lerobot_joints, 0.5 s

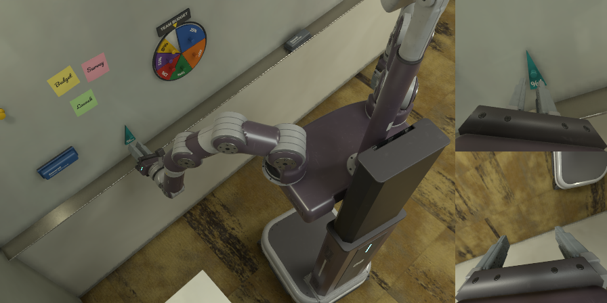R joints 49 41 39 88 0 12 -49, 296 -458 853, 0 0 -100, 0 100 0, 94. L joints 54 72 45 50 -42 -81 155, 497 532 909, 98 21 0, 18 -81 -55, 24. Torso joints 799. Base. Camera -430 583 2237, 47 -21 -86, -49 -87 -6
{"right_j1.pos": 48.9, "right_j2.pos": 41.0, "right_j3.pos": 39.2, "right_j4.pos": 87.6, "right_j5.pos": 0.0, "right_j6.pos": 12.2, "right_j7.pos": -48.9, "right_grip.pos": 100, "left_j1.pos": 53.7, "left_j2.pos": 72.3, "left_j3.pos": 45.1, "left_j4.pos": 50.3, "left_j5.pos": -42.1, "left_j6.pos": -81.1, "left_j7.pos": 154.7, "left_grip.pos": 26, "t1.pos": 798.6, "forward.pos": 0.0, "left.pos": 0.0, "turn_left.pos": 0.0}

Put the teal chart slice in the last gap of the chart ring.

{"right_j1.pos": 48.9, "right_j2.pos": 41.1, "right_j3.pos": 39.2, "right_j4.pos": 87.6, "right_j5.pos": 0.0, "right_j6.pos": 12.3, "right_j7.pos": -48.9, "right_grip.pos": 100, "left_j1.pos": 51.9, "left_j2.pos": 71.7, "left_j3.pos": 45.2, "left_j4.pos": 50.7, "left_j5.pos": -40.3, "left_j6.pos": -81.0, "left_j7.pos": 155.2, "left_grip.pos": 26, "t1.pos": 798.6, "forward.pos": 0.1, "left.pos": 0.2, "turn_left.pos": 0.0}
